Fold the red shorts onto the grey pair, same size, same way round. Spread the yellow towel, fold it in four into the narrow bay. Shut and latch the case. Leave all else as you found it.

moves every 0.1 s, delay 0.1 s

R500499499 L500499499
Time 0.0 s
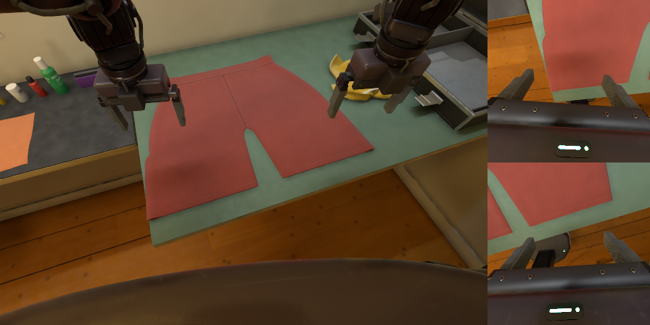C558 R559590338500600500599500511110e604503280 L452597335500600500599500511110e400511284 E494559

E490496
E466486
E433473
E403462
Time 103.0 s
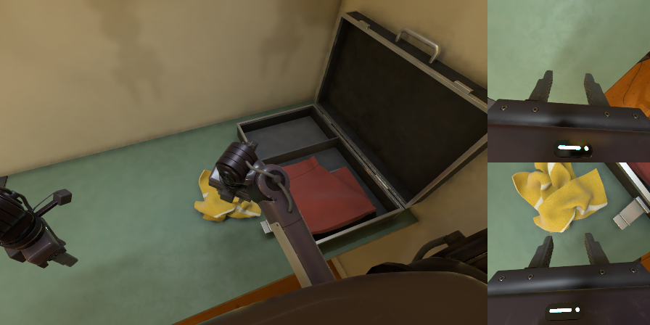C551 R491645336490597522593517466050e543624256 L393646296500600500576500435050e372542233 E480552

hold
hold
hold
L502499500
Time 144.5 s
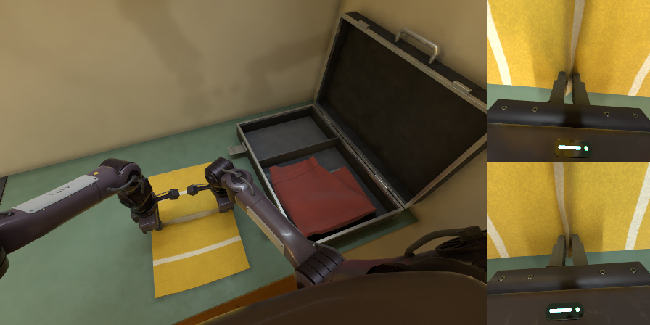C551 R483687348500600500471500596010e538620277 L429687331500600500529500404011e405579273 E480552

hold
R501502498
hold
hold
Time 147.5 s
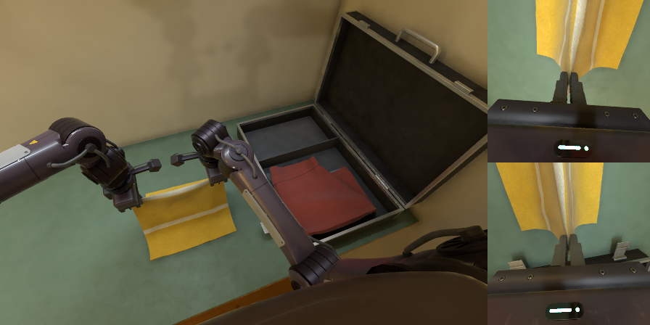C551 R478650353495599515467484593004e536619277 L425650334494599515534516407004e389562265 E480552

R490475511506499502500 L492474507507499502500
R489474513507499503500 L490474510507499503500
R488474514507500503500 L488474513506500503500
R487475516507500503500 L487474516507500503500
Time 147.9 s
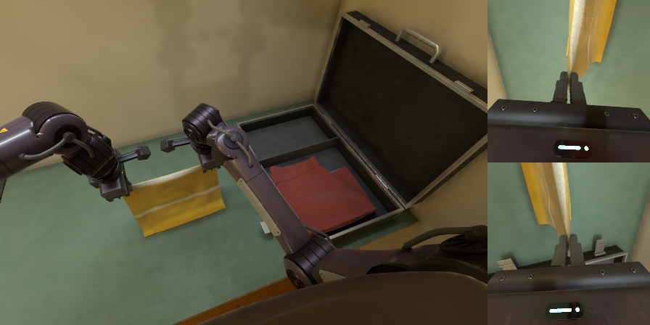C551 R472637359491596525466473590004e534617282 L420637339491596525534527410004e386557262 E480552

R487476519507500503500 L486475519507500503500
R486477520507500503500 L485477520507500503500
R485480520507500503500 L485481521507500503500
R485486520507500503500 L484486521507500503500
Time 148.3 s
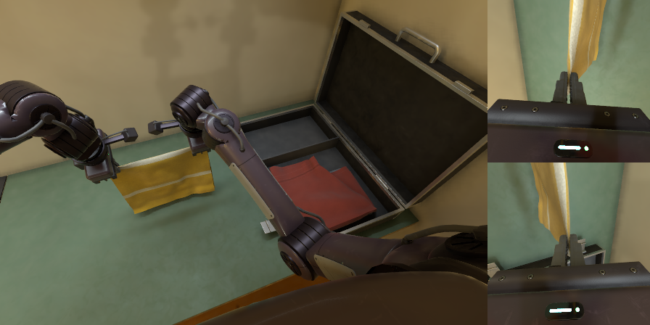C551 R466627368487593534467463587004e531613289 L413627348487593535533537413004e384553261 E480552

R485491520507500503500 L484490520507500503500
R484496520507500503500 L484495520507500503500
R484500521506500502500 L484500521506500502500
R484503522506500502500 L484504522506500502500
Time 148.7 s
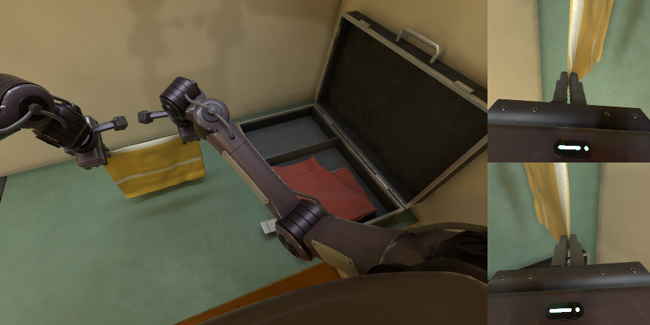C551 R458624377484589543469454583004e530608296 L405624357483589543531546417004e384552261 E480552

R484506522506500503500 L484506522506500502500
R487507518505499502500 L487506518505500502500
R492505512 L491504512e504501506
R497502505502500501500 L496502505502499501500
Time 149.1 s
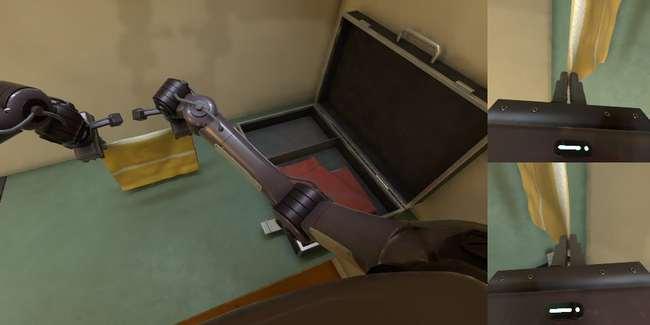C552 R451627386482586549469448580004e529603302 L399627366482585549530552420004e386554262 E480552

R500500500
hold
hold
hold
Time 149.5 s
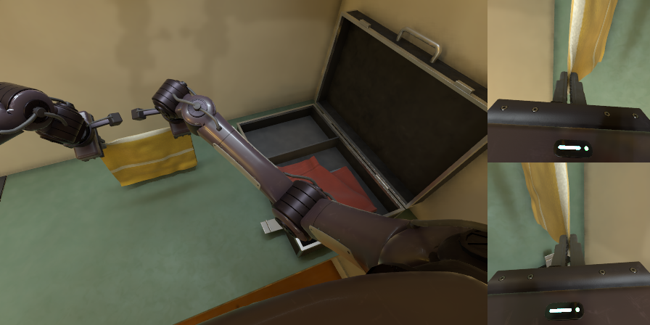C551 R450627387482585550470447579004e528602303 L398627367481585550530553421004e386554263 E480552

hold
hold
hold
R502504497 L503505498501501500500
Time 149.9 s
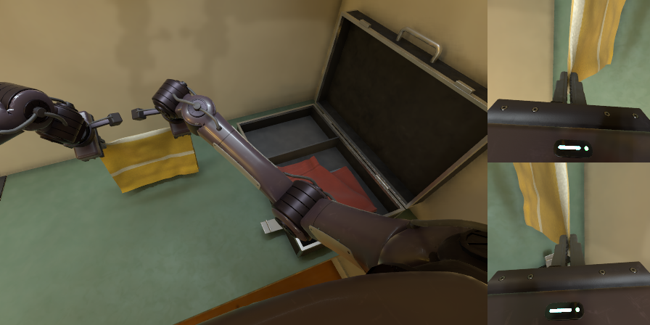C551 R450627387482585550470447579004e528602303 L398627367481585550530553421004e386554263 E480552

R503511495 L504511497
R505516492 L505516493
R506517488500500501500 L506518489500500500500
R508516483 L508516483
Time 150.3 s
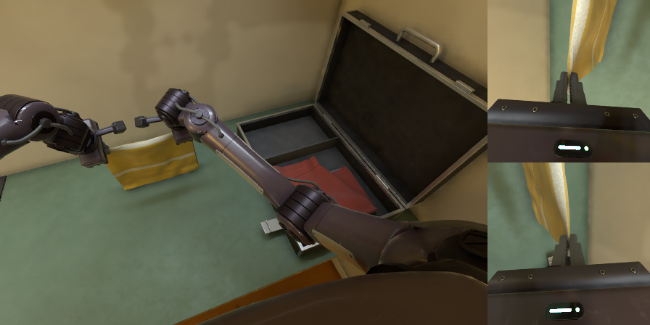C551 R451632386482585550470447579004e530604302 L399632366482585550530553421004e386556262 E480552

R509512479 L509512478
R510511475 L510510475
R511511475 L510511474
R510512476 L510512476
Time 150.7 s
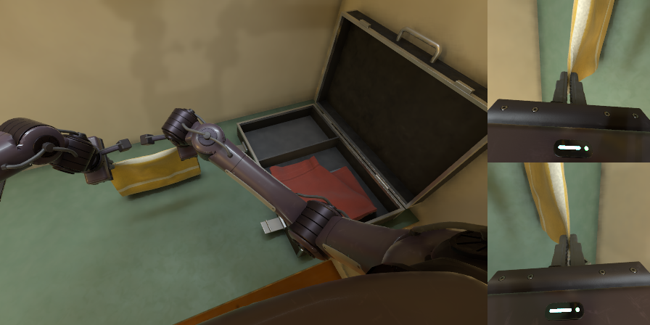C551 R455639375481585549470447579004e536610297 L403639356482585550530553421004e383559257 E480552

R509513478 L509513478e497504492
R509514479 L509515479e497503493
R509515480 L509515480
R508516480 L509515479
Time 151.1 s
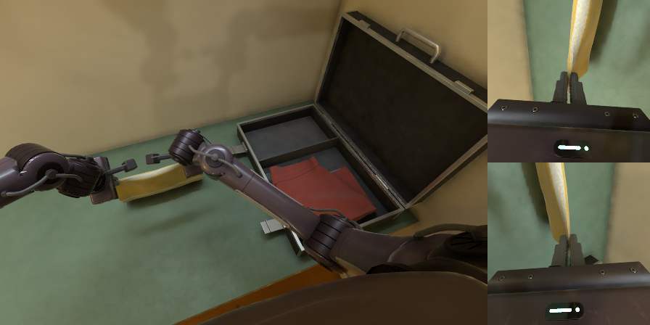C551 R458645366481585549470447580004e544614292 L406646346482585550530553421004e380561252 E480552

R508516479 L508515479
R509516480 L508516480
R509516480 L508516480
R508517480 L508516480
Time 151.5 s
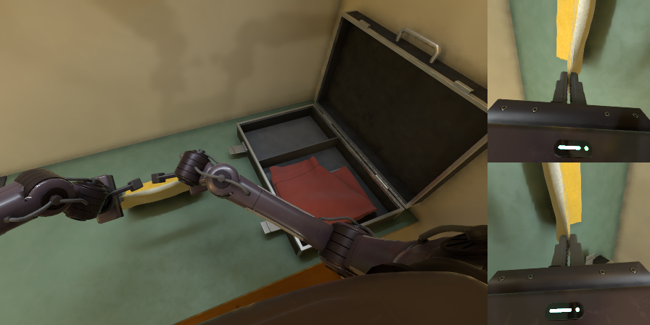C551 R462653357481585549470447580004e551616289 L409653338482585550530553421004e378564248 E480552

R508517481 L508517480
R509516480 L508516481
R509516480e511501493 L509516480
R508517481e510501494 L509516480
